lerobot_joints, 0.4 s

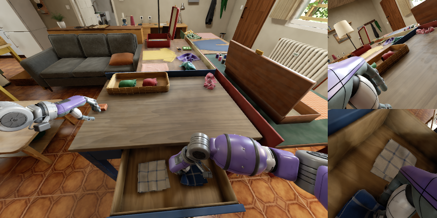R joints 67 47 -76 117 55 -65 -23, 331 -104 690, 0 -31 -95, 0 95 -31, 0, tips 15 30 124, 22 46 124, 5 44 124, -10 43 56. L joints 113 81 -101 111 87 -17 4, 535 271 907, 25 -27 -93, -85 39 -34, 26, tips 15 -26 124, 21 -67 126, 4 -68 125, -13 -68 122. Torso joints 383. Base. Head -5 45. Camera 182 -7 1265, 70 -6 -71, -9 -100 0
{"right_j1.pos": 67.5, "right_j2.pos": 46.7, "right_j3.pos": -76.3, "right_j4.pos": 117.0, "right_j5.pos": 54.9, "right_j6.pos": -65.3, "right_j7.pos": -23.4, "right_grip.pos": 0, "right_thumb_x.pos": 15.1, "right_thumb_y.pos": 29.9, "right_thumb_z.pos": 123.7, "right_index_x.pos": 21.9, "right_index_y.pos": 46.4, "right_index_z.pos": 124.3, "right_middle_x.pos": 4.5, "right_middle_y.pos": 44.0, "right_middle_z.pos": 124.2, "right_ring_x.pos": -10.3, "right_ring_y.pos": 43.3, "right_ring_z.pos": 55.5, "left_j1.pos": 113.5, "left_j2.pos": 80.7, "left_j3.pos": -100.6, "left_j4.pos": 110.6, "left_j5.pos": 87.3, "left_j6.pos": -17.2, "left_j7.pos": 4.2, "left_grip.pos": 27, "left_thumb_x.pos": 14.5, "left_thumb_y.pos": -26.5, "left_thumb_z.pos": 124.4, "left_index_x.pos": 21.2, "left_index_y.pos": -67.4, "left_index_z.pos": 125.6, "left_middle_x.pos": 4.0, "left_middle_y.pos": -67.8, "left_middle_z.pos": 124.8, "left_ring_x.pos": -12.7, "left_ring_y.pos": -67.6, "left_ring_z.pos": 121.6, "t1.pos": 383.0, "forward.pos": 0.0, "left.pos": 0.0, "turn_left.pos": 0.0, "pan.pos": -5.0, "tilt.pos": 45.0}

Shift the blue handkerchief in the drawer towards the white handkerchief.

{"right_j1.pos": 67.6, "right_j2.pos": 47.3, "right_j3.pos": -75.9, "right_j4.pos": 117.5, "right_j5.pos": 55.6, "right_j6.pos": -64.9, "right_j7.pos": -23.9, "right_grip.pos": 39, "right_thumb_x.pos": 15.5, "right_thumb_y.pos": 18.2, "right_thumb_z.pos": 124.9, "right_index_x.pos": 23.4, "right_index_y.pos": 72.6, "right_index_z.pos": 125.8, "right_middle_x.pos": 6.4, "right_middle_y.pos": 75.6, "right_middle_z.pos": 125.1, "right_ring_x.pos": -10.3, "right_ring_y.pos": 38.9, "right_ring_z.pos": 64.7, "left_j1.pos": 113.5, "left_j2.pos": 80.7, "left_j3.pos": -100.6, "left_j4.pos": 110.6, "left_j5.pos": 87.3, "left_j6.pos": -17.2, "left_j7.pos": 4.2, "left_grip.pos": 27, "left_thumb_x.pos": 15.2, "left_thumb_y.pos": -25.8, "left_thumb_z.pos": 124.4, "left_index_x.pos": 21.2, "left_index_y.pos": -67.4, "left_index_z.pos": 125.6, "left_middle_x.pos": 3.9, "left_middle_y.pos": -68.4, "left_middle_z.pos": 125.1, "left_ring_x.pos": -12.7, "left_ring_y.pos": -67.3, "left_ring_z.pos": 122.0, "t1.pos": 383.0, "forward.pos": -0.1, "left.pos": 0.0, "turn_left.pos": 0.0, "pan.pos": -5.0, "tilt.pos": 45.2}
